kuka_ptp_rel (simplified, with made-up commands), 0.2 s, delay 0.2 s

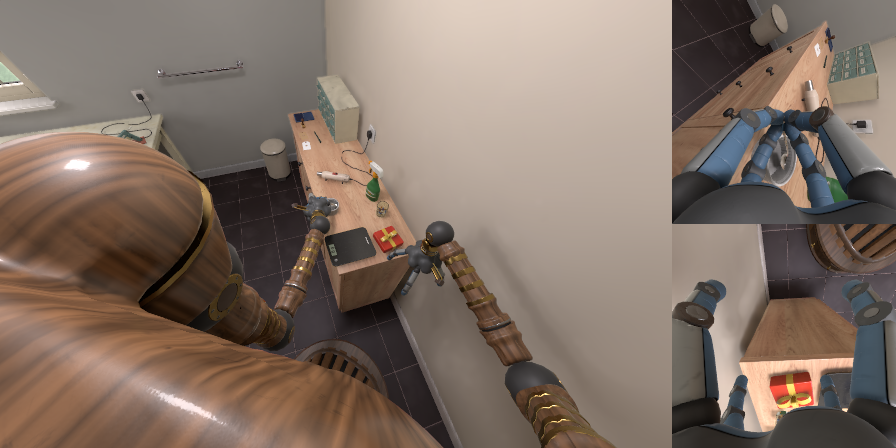R joints 35 34 -83 96 34 -99 -38, 586 -42 87, 0 0 -100, 0 100 0, 195, tips 0 -110 179, 109 0 179, 0 109 179, -109 0 179. L joints 12 -3 4 91 -40 -36 -114, 687 528 80, 66 58 -47, 11 55 83, 4, tips 0 12 178, 11 0 178, 0 -12 178, -11 0 178. Torso joints 534. Camera 97 39 967, 48 30 -82, 52 -85 0

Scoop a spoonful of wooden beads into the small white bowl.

L: PTP_REL {A1 -1.07, A2 -0.39, A3 -0.74, A4 2.59, A5 -0.67, A6 -0.34, A7 -3.40}
L: GRIP(0.0)
